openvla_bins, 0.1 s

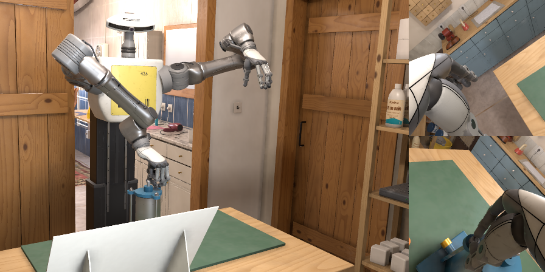R -172 181 1581, -5 98 17, 85 13 -51, 0, tips 18 39 122, 19 63 123, 7 47 75, -11 44 67. L 199 -209 1770, -4 99 16, -56 -16 81, 104, tips 9 10 133, 25 -112 135, 7 -113 135, -11 -113 131. Base. Camera 626, 4 -99 -16

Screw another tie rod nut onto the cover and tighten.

128 128 128 126 168 134 0 128 128 128 128 128 128 128 128 127 128 128 127 128 128 128 128 128 128 255 128 128 128 128 128 128 128 128 128 128 128 128 128 128 128
